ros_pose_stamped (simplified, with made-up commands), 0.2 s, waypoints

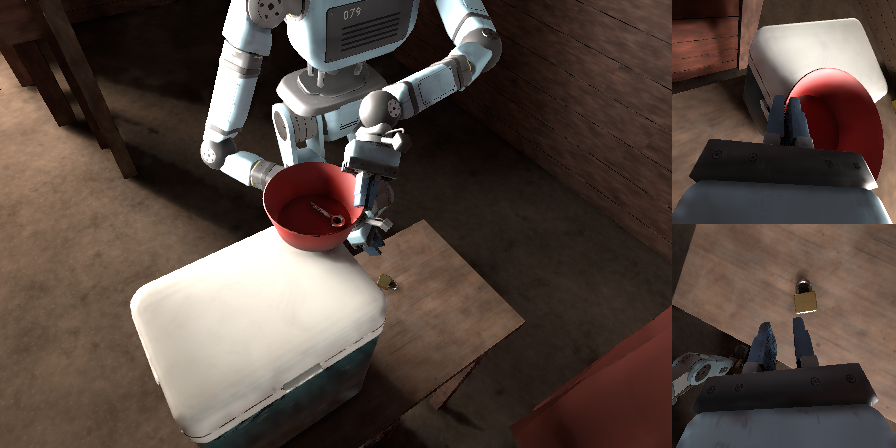R 518 -209 108, 50 35 -79, 57 -82 0, 24. L 632 -382 516, 60 -58 -55, -54 -80 25, 5. Camera 1025 -732 1089, -51 37 -78, 55 83 4
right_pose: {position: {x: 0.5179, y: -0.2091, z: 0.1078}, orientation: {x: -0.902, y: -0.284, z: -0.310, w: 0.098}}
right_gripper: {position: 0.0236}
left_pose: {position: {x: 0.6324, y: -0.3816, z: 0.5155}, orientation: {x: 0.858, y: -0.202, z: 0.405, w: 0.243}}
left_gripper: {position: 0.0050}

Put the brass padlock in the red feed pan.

right_pose: {position: {x: 0.5351, y: -0.2080, z: 0.0918}, orientation: {x: -0.903, y: -0.280, z: -0.310, w: 0.097}}
right_gripper: {position: 0.0636}
left_pose: {position: {x: 0.6323, y: -0.3818, z: 0.5155}, orientation: {x: 0.858, y: -0.202, z: 0.405, w: 0.243}}
left_gripper: {position: 0.0000}
